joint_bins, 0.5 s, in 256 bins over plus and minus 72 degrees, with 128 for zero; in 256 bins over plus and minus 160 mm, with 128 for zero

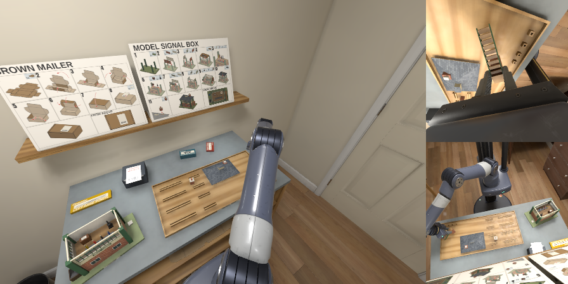R joints 48 68 38 5 94 12, 453 -407 102, -17 31 -93, -87 -49 0, 27. Torso joints 516. Base. Camera 16 108 755, 68 -39 -62, -50 -87 0

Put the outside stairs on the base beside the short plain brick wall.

124 116 144 130 123 115 44 128 128 128 128
